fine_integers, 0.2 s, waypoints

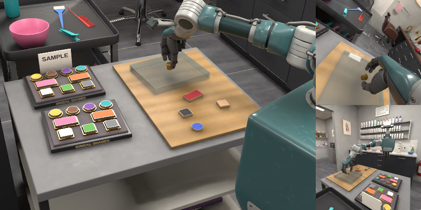R 708 -315 65, -1 0 -100, 91 -42 -1, 36, tips 15 22 124, 24 73 125, 6 73 125, -10 40 66, -21 40 60. Camera -156 518 734, 60 -55 -57, -66 -75 4
70798,-31457,6483,-26425,-16896,89,3571,1493,2189,12408,2373,7252,12516,600,7269,12516,-963,4010,6589,-2125,3950,5955

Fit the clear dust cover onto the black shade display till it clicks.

70792,-31371,5679,-26423,-16898,98,3213,1493,2089,12408,2373,7252,12616,700,7269,12516,-1063,4010,6589,-2125,3850,5955
